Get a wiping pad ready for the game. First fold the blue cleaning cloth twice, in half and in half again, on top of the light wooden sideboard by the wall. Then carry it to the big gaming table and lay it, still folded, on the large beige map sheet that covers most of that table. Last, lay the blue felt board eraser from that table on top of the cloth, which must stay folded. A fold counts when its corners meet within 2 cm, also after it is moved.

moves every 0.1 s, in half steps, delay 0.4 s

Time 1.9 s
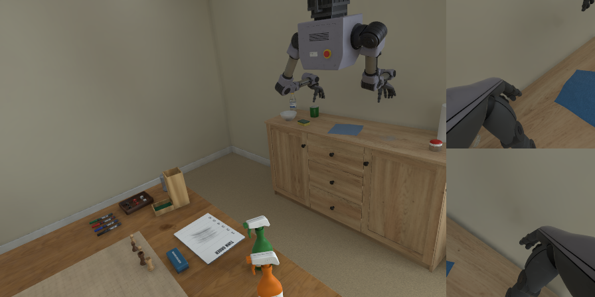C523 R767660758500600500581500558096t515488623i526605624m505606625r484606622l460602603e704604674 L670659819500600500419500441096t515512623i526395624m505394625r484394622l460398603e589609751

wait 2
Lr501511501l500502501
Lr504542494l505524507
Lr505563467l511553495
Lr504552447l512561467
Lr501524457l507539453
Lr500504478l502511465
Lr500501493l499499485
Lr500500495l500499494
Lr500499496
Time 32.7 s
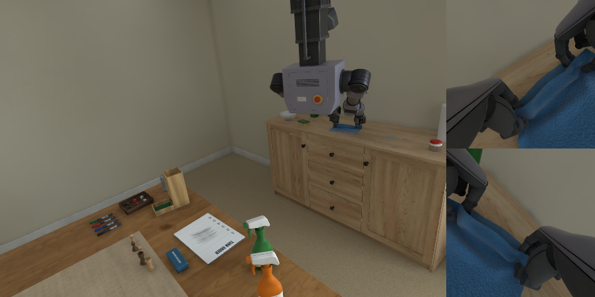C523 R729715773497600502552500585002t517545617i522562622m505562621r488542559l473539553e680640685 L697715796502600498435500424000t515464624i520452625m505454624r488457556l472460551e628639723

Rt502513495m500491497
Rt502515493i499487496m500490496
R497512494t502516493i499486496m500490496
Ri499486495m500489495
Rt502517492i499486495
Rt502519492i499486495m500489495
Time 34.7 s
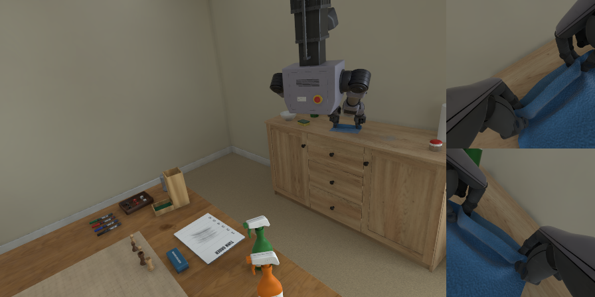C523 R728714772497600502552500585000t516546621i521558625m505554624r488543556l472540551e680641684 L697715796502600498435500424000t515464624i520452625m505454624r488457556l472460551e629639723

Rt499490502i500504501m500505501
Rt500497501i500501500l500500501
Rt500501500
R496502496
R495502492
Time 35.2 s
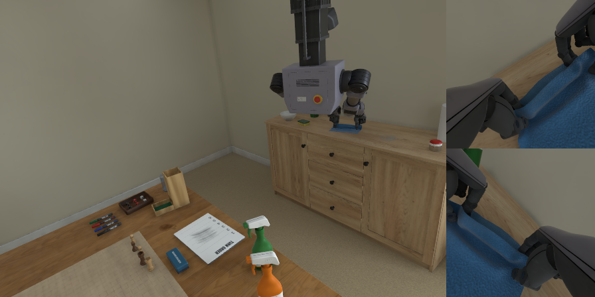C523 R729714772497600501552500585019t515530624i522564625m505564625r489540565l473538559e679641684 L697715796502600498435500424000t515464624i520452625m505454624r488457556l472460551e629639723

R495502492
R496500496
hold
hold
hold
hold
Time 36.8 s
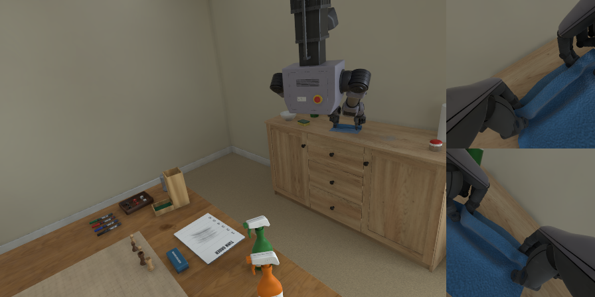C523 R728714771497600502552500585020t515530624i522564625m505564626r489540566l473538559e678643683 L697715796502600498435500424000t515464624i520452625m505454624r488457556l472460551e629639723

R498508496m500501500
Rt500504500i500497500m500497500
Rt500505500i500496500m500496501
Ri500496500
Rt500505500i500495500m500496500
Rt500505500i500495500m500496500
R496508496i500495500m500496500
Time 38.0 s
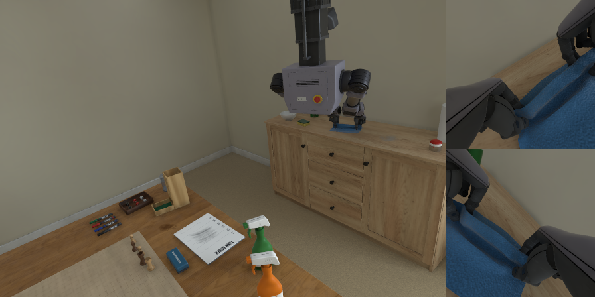C523 R728714771497600502552500585005t515536625i521556625m505556625r489540566l473538559e678643683 L697715796502600498435500424000t515464624i520452625m505454624r488457556l472460551e628639723

Rt501506499i500496499m500499500
R497508494t502519494i499491497m500494496r500500498l500500499
Rt504531487i499485494m500489493r500500497l500500497
Rt505537481i498480491m500484490
Rr500500497
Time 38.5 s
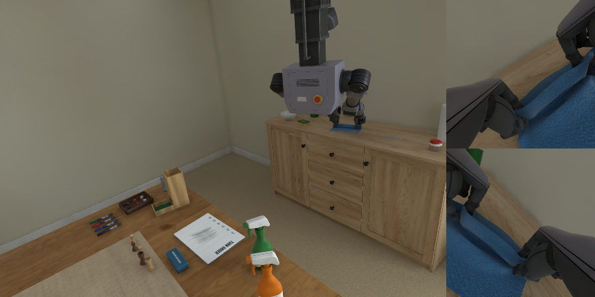C523 R728714772497600502552500585000t514538626i521552626m505550626r489540566l473538559e678643683 L697715796502600498435500424000t515464624i520452625m505454624r488457556l472460551e628639723

R498508496t506536482r500500497l500500498
Rl500500498
Rr500500497l500500498
Rl500500498
Rr500501497l500501498
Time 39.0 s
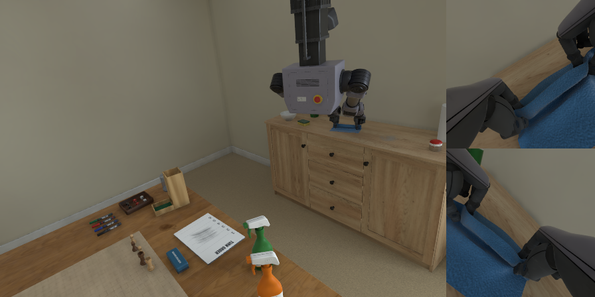C523 R728714772497600502552500585000t514540625i521551626m505551625r489540562l473538557e678643683 L697715796502600498435500424000t515464624i520452625m505454624r488457556l472460551e629639723

R500496496502500502500l500501498 L494496496496500496500
R504476498507500509500r500501498l500501498 L494476496493500487500
R509456507515500511500r500501498 L498454502494502481500
R517444515519498512500l500501499 L505444512496502480500
R522438524525496510500r500501499l500501499 L512438525498502474500
R528434528530496506500 L517434534502504470500
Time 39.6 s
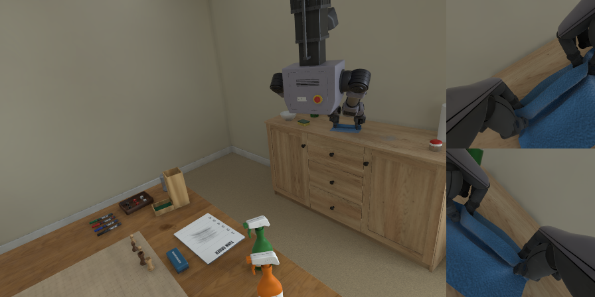C523 R728714771496600502552500585000t514540625i521551626m505551625r488541558l473539553e678643683 L696714796503600497435500424000t515464624i520452625m505454624r488457556l472460551e628640722

R530432531532496507500r500501500 L519432538505504466500
R532432531534496507500 L521432538505504466500
R517454513534496505500 L508454521505504468500
R497484488532496503500 L489482493506504470500
R473518458526496500500 L467518463508504475500
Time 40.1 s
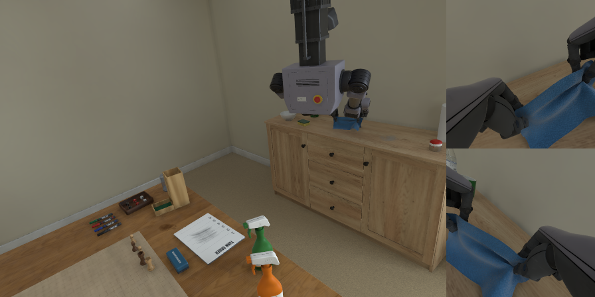C523 R732700776487597521551488585000t514540625i521551626m505551625r488542556l472540551e680646680 L699700800524597494435512425000t515464624i520452625m505454624r488457556l472460551e623646721

R463538443520498498500 L458538446508504479500
R459544438518498499500 L455544442505504482500
R459544440516496501500 L454544444503504486500
R463542443512494503500 L456542444501504488500
R463542443512494505500 L456542444501504488500
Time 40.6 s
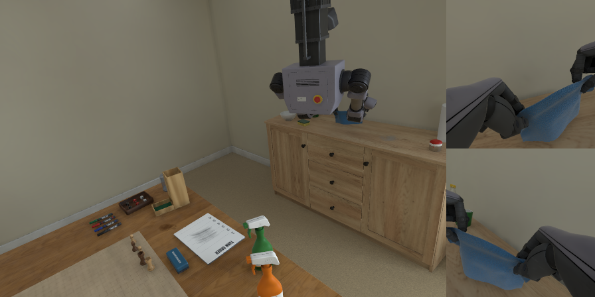C523 R733690778483587547548466581000t514540625i521551626m505551625r488543556l472540551e681653672 L700690802550587498438534429000t515463624i520452625m505454624r488457556l472460551e616652719

R461540443512496503500 L458542446501504488500m500512493
R462538445508496503500 L460538449501504490500
R466538449506496500500 L464536453
R470534455 L468534455500502498500
R471532459502500500500 L469532459
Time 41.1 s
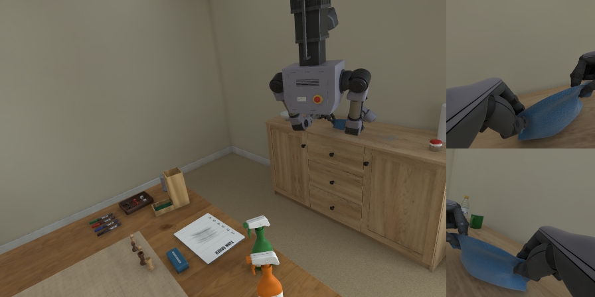C523 R722701763480579558546455577000t514540625i521551626m505551625r488543556l472540551e671665654 L689701786561579499441545433000t515463624i521451625m505454623r488457556l472460551e602665703

R473528464 L471528465500500498500
R482520474 L480520476
R493510487500500498500
hold
hold
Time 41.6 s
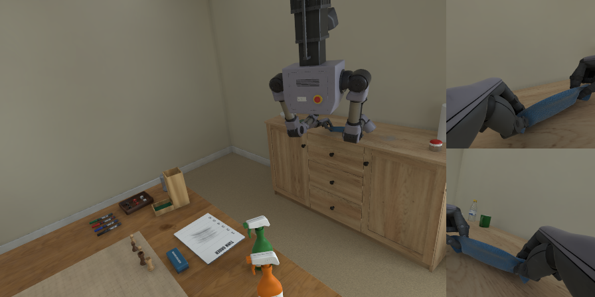C523 R713710750479576561545452575000t514540625i521551626m505551625r488543556l472540551e663670641 L680710774565576499442548434000t515463624i521451625m505455624r488457556l472460551e592670692

hold
hold
hold
L500500500
hold
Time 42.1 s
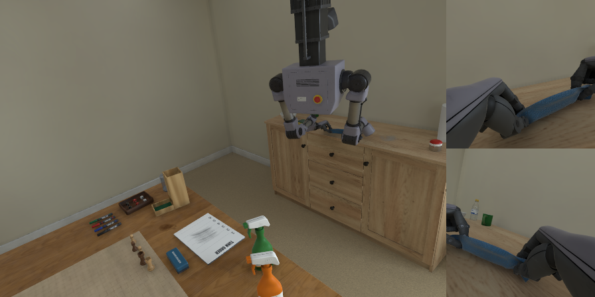C523 R711712747480576562544451575000t514540625i521551626m505551625r488543556l472540551e661671638 L677712771566576499443549434000t515463624i521451625m505455624r488457556l472460551e589671690

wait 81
Rt505530485i499485493m500488492r500499501l500500501 Lt503473488i499514493m500508494r500500501l500500501
Rt503512494i500499498m500501497r500498504l500499504 Lt501489496i500500499m500495499r500501505l500501504
Rt502492499i501513500m500514500r500498508l501498506 Lt500506500i501485500m500485501r500500507l501502507
Rt501485500i502516500m500516501r500500507l500499505 Lt500513501i502482500m500480502r500502508l500501506
Rt501481500i501515499m500517501r500499506l500499505 Lt499517501i502482499m500479502r500502506l500501505
Rt500489500m500508500 Lt499510501i501491500m500489501
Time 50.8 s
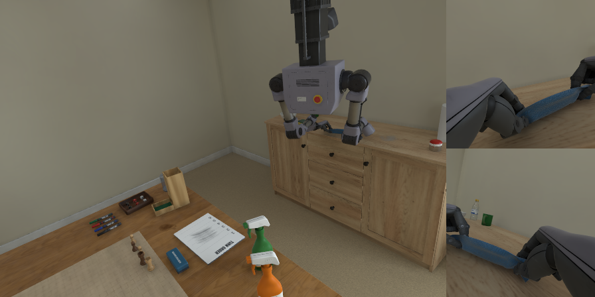C523 R711712747480576562544451575000t514540625i521552626m505551625r488543556l472540551e661671638 L677712771565576499443549434000t515463624i521451625m505454623r488457556l472460551e589671689

Ri500502500m500502500 Lt500503500m500497500
Rt500499501i500500501 Lm500501500
R500488496500498502500t499495501i500503500m500503500 L496490498t500505500i500497500m500498500
R499470490500498506500t499497501i500501500m500501500 L490470497498502500500t500503500i500499500m500499500
R503456484495498508500t500496500i500504500m500504500 L484454499494502503500t500505500i500497500m500496500
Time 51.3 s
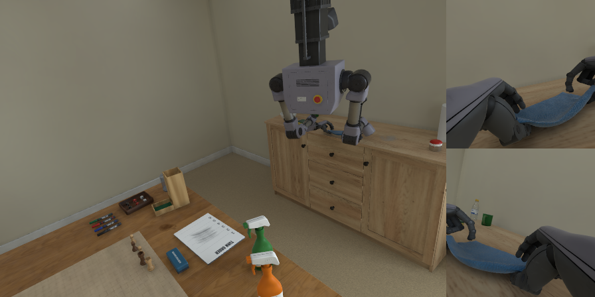C523 R711712747480576562544451575029t515526624i522569625m505569625r489540565l473538559e661671638 L677712771566576499443549434029t515474624i522431625m505430625r489460566l473462559e589671690

R512450481489500507500t500497500i500504500m500504500 L475450506491500509500i500497500m500496500
R524442480481500506500 L473444516489500515500
R532436477473502508500m500502500 L468436525484498523500
R538436475471504510500 L465434529482496527500
R540436475469504509500 L465436529482496527500
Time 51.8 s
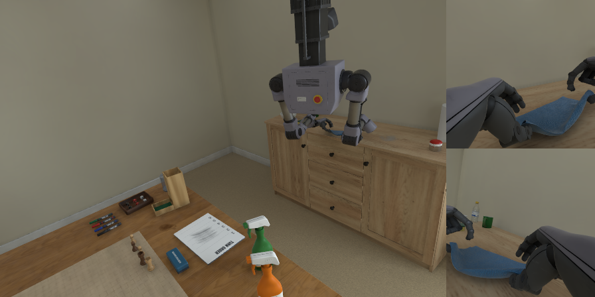C523 R711705744476577560545455577036t515521625i523572625m505572625r489540566l473538559e660671636 L675706770564577496441546433035t515479624i523428625m505428625r489460566l473462559e588671688

R536442477471504508500 L468442525484498525500
R527452484477502506500 L474454522486498519500
R515472487486500505500 L483470513491498513500
R506490495494500501500 L494488503
hold
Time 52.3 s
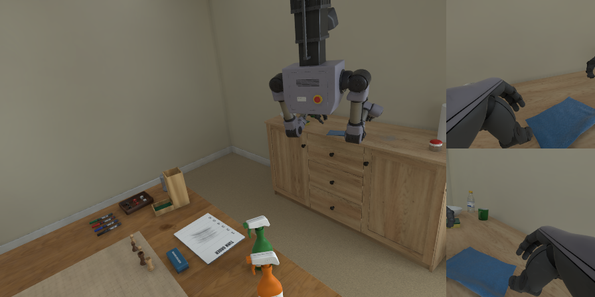C523 R720689737471587540550478584041t515519625i523575625m505575625r489540566l473538559e666671640 L665689776547587485436522426039t515480624i523426625m505426625r489460566l473462559e590670695

hold
R500500500
hold
hold
hold
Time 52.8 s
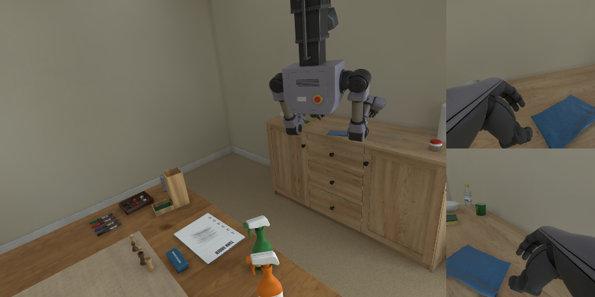C523 R723684734469589533552487585041t515519625i523575625m505575625r489540566l473538559e672669643 L662684778540590481435513425039t515480624i523426625m505426625r489460566l473462559e592669701

R502498502
hold
R500500500
hold
B498500500
B489500500
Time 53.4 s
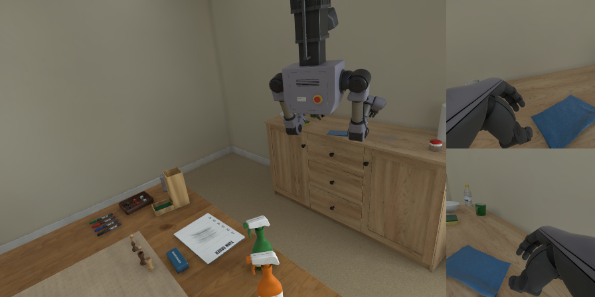C523 R723684735469589533551487585041t515519625i523575625m505575625r489540566l473538559e672669643 L662684779540590481435513425039t515480624i523426625m505426625r489460566l473462559e592669701

B475500500
B464500500
B462500500
B473500500
hold
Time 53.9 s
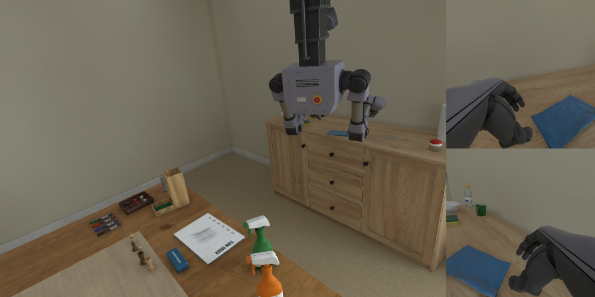C523 R722684733469589533551486585041t515519625i523575625m505575625r489540566l473538559e671669642 L661684777540590481435513425039t515480624i523426625m505426625r489460566l473462559e591669700

hold
hold
hold
hold
hold
